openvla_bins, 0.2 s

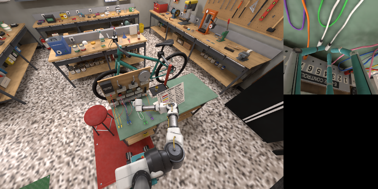R -116 148 1306, -28 21 94, -89 30 -33, 19, tips 0 -28 199, 6 3 200, -13 2 201. Base. Camera 1167, -1 -59 -81

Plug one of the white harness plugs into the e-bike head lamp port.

128 132 133 128 128 128 28 128 128 128 128 128 128 128 128 128 128 128 128
